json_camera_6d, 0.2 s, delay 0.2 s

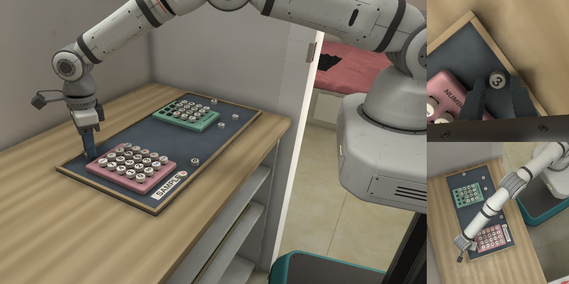R -312 18 833, -4 86 51, -50 -46 74, 30. Base. Camera 482, 4 -86 -51
{"arm": {"position": [-0.312, 0.018, 0.833], "rotation": [-0.866, 0.227, -0.445, -0.499, -0.456, 0.737], "gripper": 0.030}, "base": [0.000, 0.000, 0.000]}

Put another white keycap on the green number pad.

{"arm": {"position": [-0.312, 0.020, 0.835], "rotation": [-0.866, 0.227, -0.446, -0.499, -0.456, 0.736], "gripper": 0.000}, "base": [0.000, 0.000, 0.000]}
